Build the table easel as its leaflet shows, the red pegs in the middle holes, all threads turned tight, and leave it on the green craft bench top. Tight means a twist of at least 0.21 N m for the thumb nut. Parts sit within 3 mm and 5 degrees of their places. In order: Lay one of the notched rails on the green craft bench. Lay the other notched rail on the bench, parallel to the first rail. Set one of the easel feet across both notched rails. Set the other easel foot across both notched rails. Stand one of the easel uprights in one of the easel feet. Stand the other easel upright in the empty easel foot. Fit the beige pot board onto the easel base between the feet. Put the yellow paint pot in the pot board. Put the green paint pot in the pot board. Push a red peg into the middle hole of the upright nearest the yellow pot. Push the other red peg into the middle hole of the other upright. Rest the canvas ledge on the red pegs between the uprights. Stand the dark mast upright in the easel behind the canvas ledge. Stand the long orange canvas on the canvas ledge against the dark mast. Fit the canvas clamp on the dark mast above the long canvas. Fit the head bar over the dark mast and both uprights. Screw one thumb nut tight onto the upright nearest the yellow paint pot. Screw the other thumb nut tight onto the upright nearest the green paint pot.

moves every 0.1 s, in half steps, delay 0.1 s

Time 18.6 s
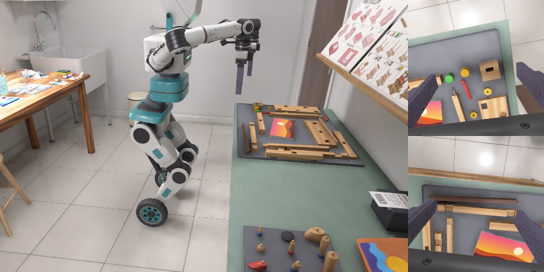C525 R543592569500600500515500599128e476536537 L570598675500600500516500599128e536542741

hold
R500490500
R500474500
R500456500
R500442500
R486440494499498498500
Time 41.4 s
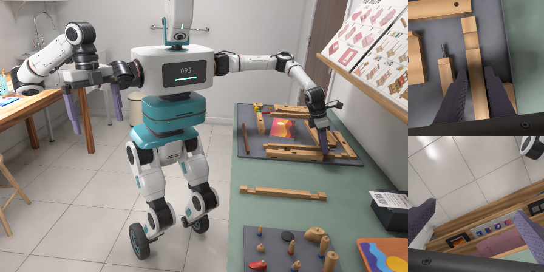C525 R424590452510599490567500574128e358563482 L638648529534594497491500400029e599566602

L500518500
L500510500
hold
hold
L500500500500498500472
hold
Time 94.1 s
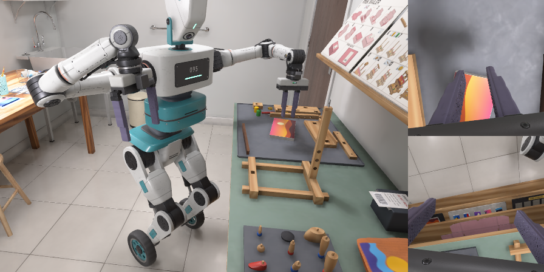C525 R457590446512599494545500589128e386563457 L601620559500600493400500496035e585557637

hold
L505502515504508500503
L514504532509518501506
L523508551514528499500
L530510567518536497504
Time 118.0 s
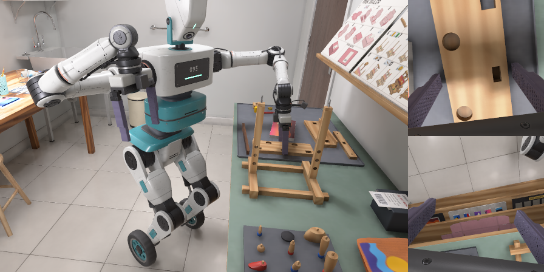C525 R457590446512599493545500589128e386563457 L596650543513599499489501401114e591562615

L500444500500506500500
L500448500500518500500
L501466498500536500500
L499484497500548500500
L499492497500556500500e496492514
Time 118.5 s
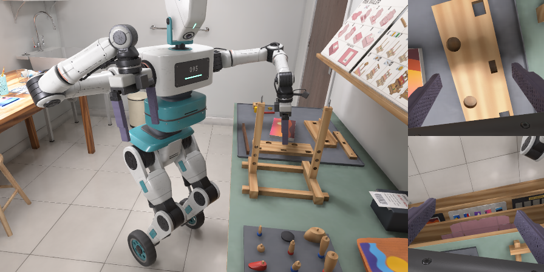C525 R457590446512599493545500589128e386563457 L596639543513599497474500403114e590558619

L501496498500560500500
L499494497500560500500
L499496497500560500503
L499496497500560500500
L499494497500560500504
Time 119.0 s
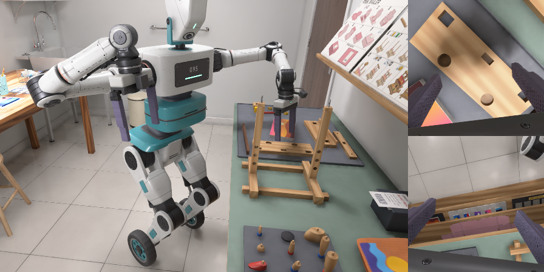C525 R457590446512599493545500589128e386563457 L596637542509599490427500432114e589558623

L498494499500562500500
L498496499500562500500
L498496499500560500500
L500496500500560500503e499498502
L497494501500562500500
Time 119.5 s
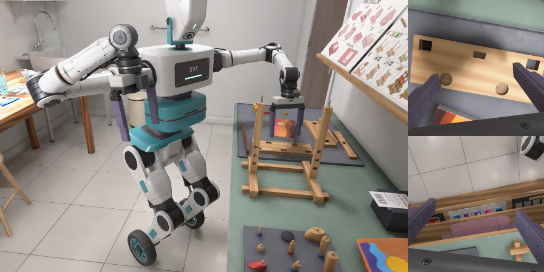C525 R457590446512599493545500589128e386563457 L596635541502599487401500484118e589559625

L498494499500562500500
L499496502500560500500
L497496501500560500504
L499494502500562500500
L499496502500562500500
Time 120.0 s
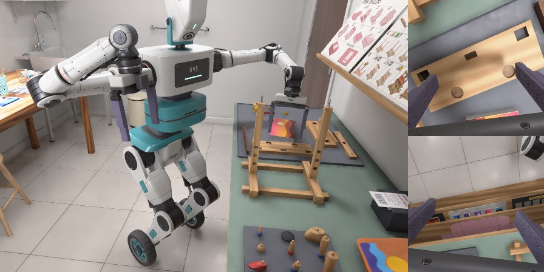C525 R457590446512599493545500589128e386563457 L595634542494599487409500541125e589560624

L499496502500560500500e502496489
L499494502500560500503
L500494500500562500500
L499496502500562500500
L499496502500560500500
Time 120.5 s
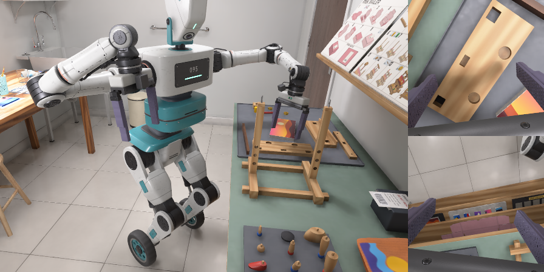C525 R457590446512599493545500589128e386563457 L595632542488599493448500585128e590560621

L499496502500558500500
L501496503500556500500e501494487
L501502503500548500500
L500512500500538500500
L502522501500526500500
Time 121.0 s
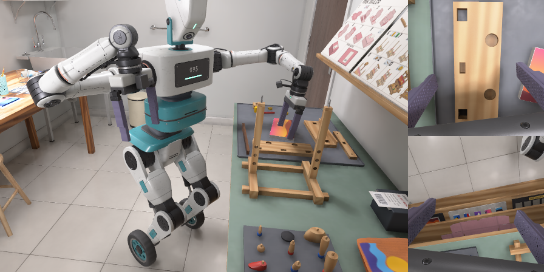C525 R457590446513599493545500589128e386563457 L595632543486599500502500600128e590560616

L502528501
L500524500
hold
L500502500
hold
